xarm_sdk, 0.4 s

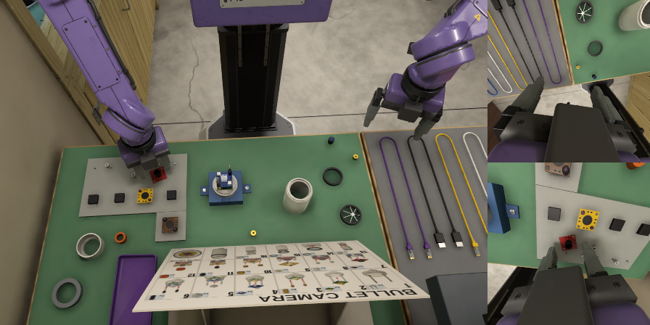R 443 -276 48, 0 0 -100, 34 -94 0, 50. L 440 253 174, 0 0 -100, -39 -92 0, 94. Base. Camera 833 -86 796, -46 3 -89, 6 100 0
right.set_servo_cartesian([443.2, -276.4, 48.2, 179.7, 0.0, 20.1])
right.set_gripper_position(453)
left.set_servo_cartesian([440.4, 252.7, 174.1, -179.8, -0.1, -22.7])
left.set_gripper_position(850)
base.move(0.0, 0.0, 0.0)

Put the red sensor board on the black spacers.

right.set_servo_cartesian([443.2, -276.7, 37.9, 179.9, -0.1, 20.1])
left.set_servo_cartesian([440.3, 252.4, 174.2, -179.8, -0.1, -22.7])
